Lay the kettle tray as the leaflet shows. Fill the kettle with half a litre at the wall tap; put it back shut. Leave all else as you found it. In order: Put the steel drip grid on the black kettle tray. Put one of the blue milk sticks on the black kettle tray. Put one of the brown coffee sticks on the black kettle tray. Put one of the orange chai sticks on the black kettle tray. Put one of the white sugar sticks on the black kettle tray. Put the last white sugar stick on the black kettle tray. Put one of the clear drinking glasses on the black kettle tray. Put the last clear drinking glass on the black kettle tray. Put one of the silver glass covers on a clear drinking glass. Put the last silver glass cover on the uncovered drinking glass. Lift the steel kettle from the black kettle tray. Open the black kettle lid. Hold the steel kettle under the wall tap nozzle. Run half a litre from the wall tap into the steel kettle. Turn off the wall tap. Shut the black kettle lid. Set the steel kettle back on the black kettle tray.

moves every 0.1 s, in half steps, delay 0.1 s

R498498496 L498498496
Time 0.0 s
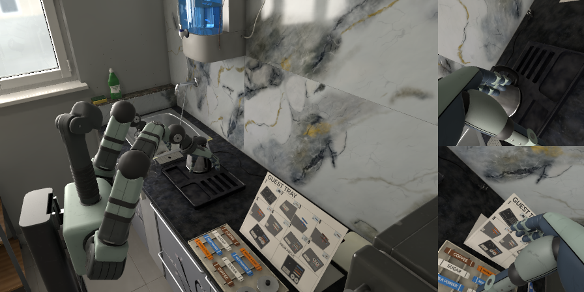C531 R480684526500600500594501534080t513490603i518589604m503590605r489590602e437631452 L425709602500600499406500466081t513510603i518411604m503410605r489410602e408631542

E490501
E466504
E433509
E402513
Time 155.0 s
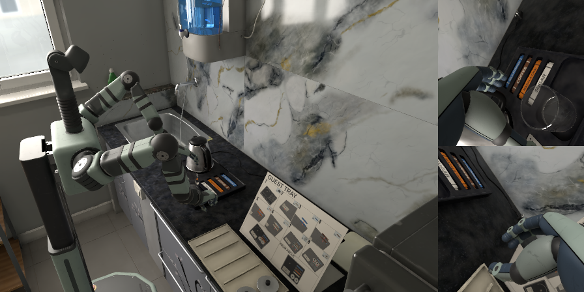C531 R483743537518597518570475566032t513517605i520562606m505561605r492534555e449639488 L455734602500600500402500480081t513519598i518402599m503402600r489402597e398629624

B500500483
hold
hold
hold
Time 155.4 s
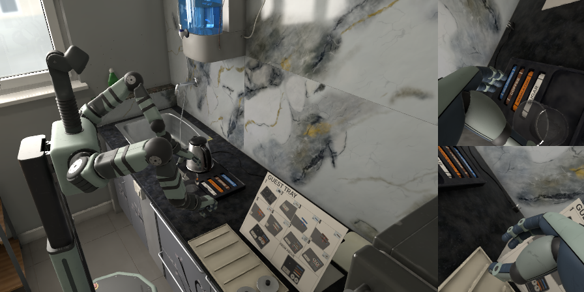C531 R483743534518597517572475564032t513517605i520562606m505561605r492534555e447639485 L456735600500600499401499483081t513519598i518402599m503402600r489402597e400629622

hold
hold
L495488524500498500500
L493474551500494500500
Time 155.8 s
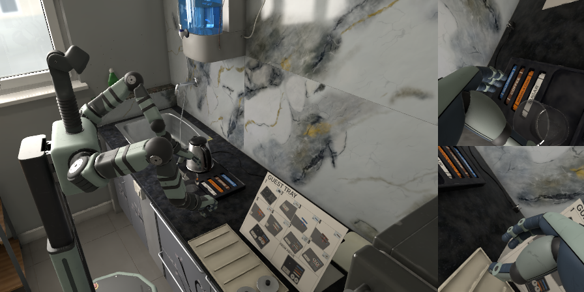C531 R483743533518597517572475564032t513517605i520562606m505561605r492534555e447639485 L456734601500600500402500482081t513519598i518402599m503402600r489402597e399629624

L492456572500492500500
L490440582501492498500
L490436588501490498500
L491438591500488500500
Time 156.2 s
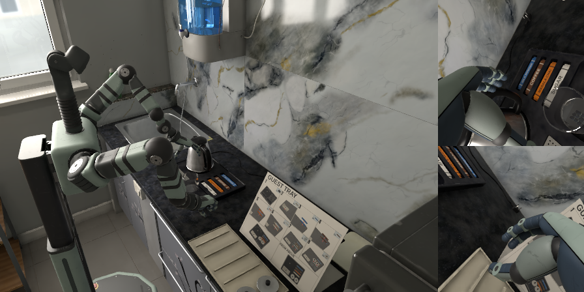C531 R483743534518597517572475564032t513517605i520562606m505561605r492534555e448639485 L455722618500600500403500476081t513519598i518402599m503402600r489402597e387622633

L494446594500488500500
L496456599500488500500
L499472604500488500500
L500486607500488500500
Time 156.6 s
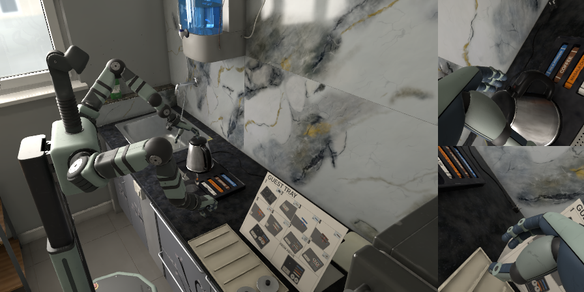C531 R483743534518597517572475564032t513517605i520562606m505561605r492534555e448639485 L455713643500600500406500466081t513519598i518402599m503402600r489402597e376620641

L500502605502488501500e488528536
L502516608502486501500
L501530603500488500500
L501540597501490498500
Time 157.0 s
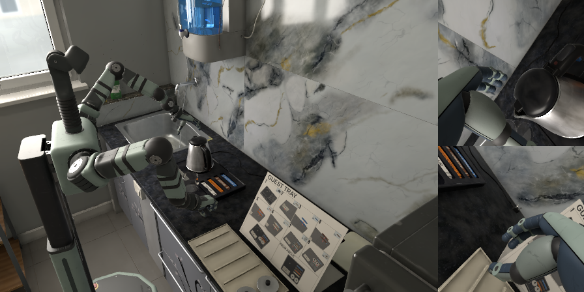C531 R483743534518597517572475564032t513517605i520562606m505561605r492534555e447639485 L456716663500600500409500459081t513519598i518402599m503402600r489402597e375627649

L503552593501490498500
L502558591500488500500
L502562584500490500500
L501566582503492499500
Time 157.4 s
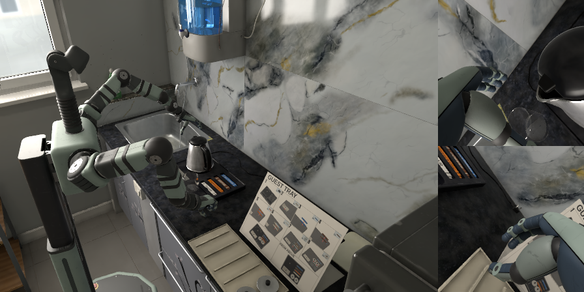C531 R483743534518597517572475564032t513517605i520562606m505561605r492534555e447639485 L457731686500600500413500451081t513519598i518402599m503402600r489402597e379639654

L500568577503492499500
L500564573500492500500
L498546561500494500500
L497528546501494498500
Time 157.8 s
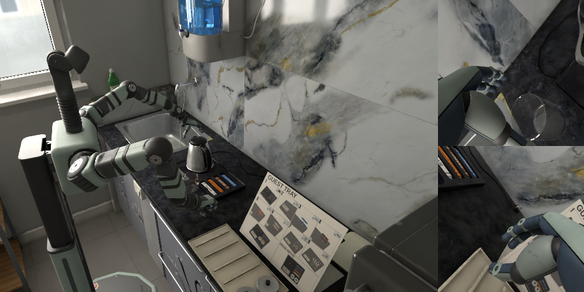C531 R483743534518597517572475564032t513517605i520562606m505561605r492534555e447639485 L457743700499600500415499447081t513519598i518402599m503402600r489402597e384655656

L498512523
L498502506
hold
hold
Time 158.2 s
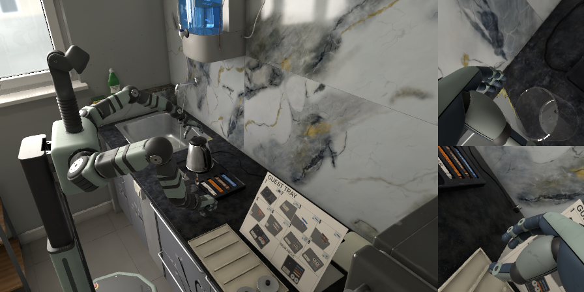C531 R483743534518597517572475564032t513517605i520562606m505561605r492534555e447639485 L457745703500600500416500446081t513519598i518402599m503402600r489402597e385658656

hold
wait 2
L500496496
hold
hold
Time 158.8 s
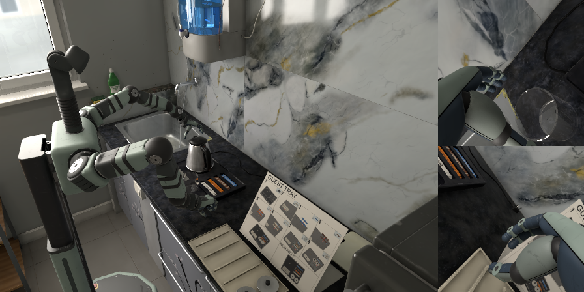C531 R483743534518597517572475564032t513517605i520562606m505561605r492534555e447639485 L457745703500600500416500446081t513519598i518402599m503402600r489402597e385658656

hold
L500516500
L502536501
L502544501500502500500
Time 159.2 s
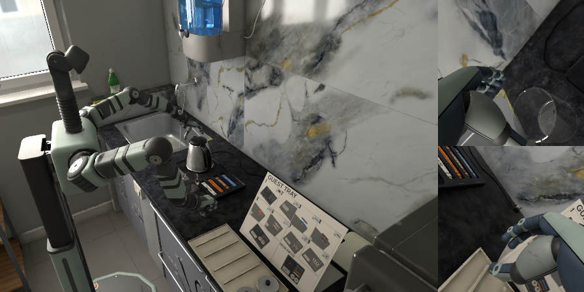C531 R483743534518597517572475564032t513517605i520562606m505561605r492534555e447639485 L458748703500600500416500446081t513519598i518402599m503402600r489402597e386662656

L502542501
L498536499
L497528497
L497514497
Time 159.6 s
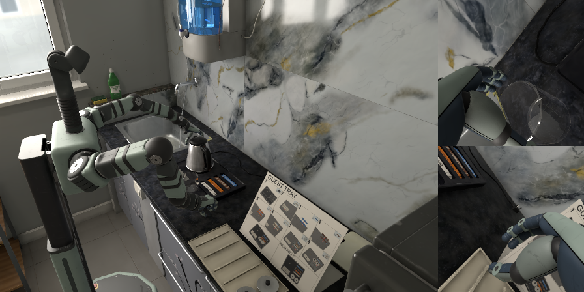C531 R483743534518597517572475564032t513517605i520562606m505561605r492534555e447639485 L458758703500600500416500446081t513519598i518402599m503402600r489402597e388670655

hold
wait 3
Lt500497502i500504503m500502502r501501502
Lt500494504i500508505m500506504r501505504
Lt500491505i500511505m500509505r500508505
